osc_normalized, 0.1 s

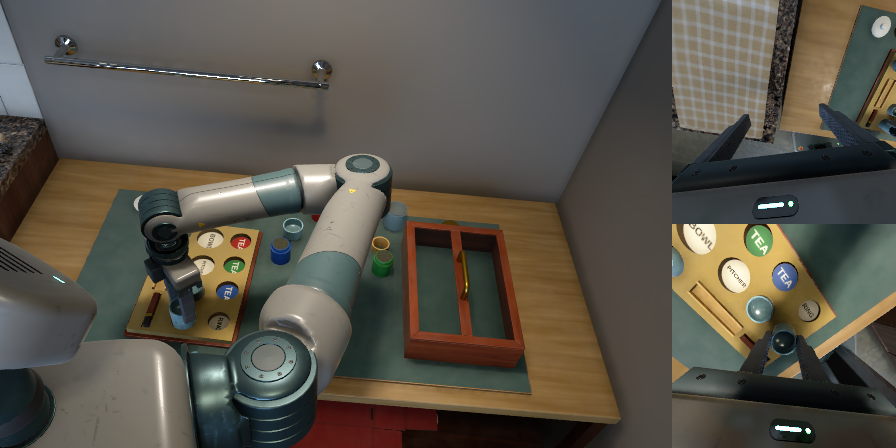R 448 -134 72, -1 -1 -100, -92 -38 1, 46. L 648 275 280, 0 0 -100, 0 -100 0, 128. Base. Camera -227 -185 1015, 64 -24 -73, -27 -96 8

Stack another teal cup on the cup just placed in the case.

[0.000, 0.000, 0.000, 0.005, -0.004, 0.000, 0.12, 0.000, 0.000, 0.000, 0.000, 0.000, 0.000, -1.00, 0.000, 0.000, 0.000]
